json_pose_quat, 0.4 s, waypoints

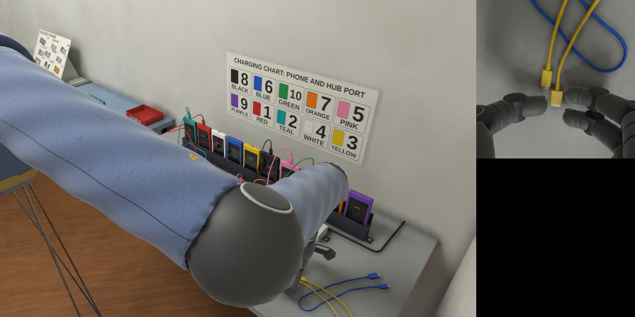R 583 -595 866, 1 13 -99, -93 -37 -6, 18, tips 0 -21 158, 15 20 160, -15 20 160. Base. Camera 39 -950 1661, 58 61 -54, 73 -69 1
{"arm": {"position": [0.583, -0.595, 0.866], "rotation": [0.056, -0.828, 0.557, 0.029], "gripper": 0.018, "thumb": [0.000, -0.021, 0.158], "index": [0.015, 0.020, 0.160], "middle": [-0.015, 0.020, 0.160]}, "base": [0.000, 0.000, 0.000]}

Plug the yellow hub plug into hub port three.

{"arm": {"position": [0.585, -0.595, 0.852], "index": [0.015, 0.019, 0.160]}}
